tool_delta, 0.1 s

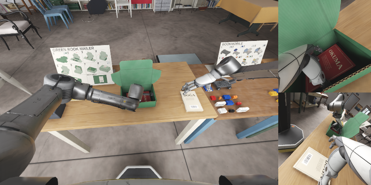R 385 579 466, 5 100 -5, -100 5 -4, 104, tips 6 -39 115, 25 143 112, 4 120 125, -11 143 108. L -2 665 484, 5 100 -4, 11 -4 -99, 75, tips 9 7 133, 27 -126 127, 6 -44 69, -12 -125 124. Base. Head 0 50. Camera 679, 0 77 64, 100 0 0

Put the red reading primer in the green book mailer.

Rt500499500i500499500m500495501r500500500 L500500500500500500502t500502499i500501500m500500499r500500500 B500500500 E499500
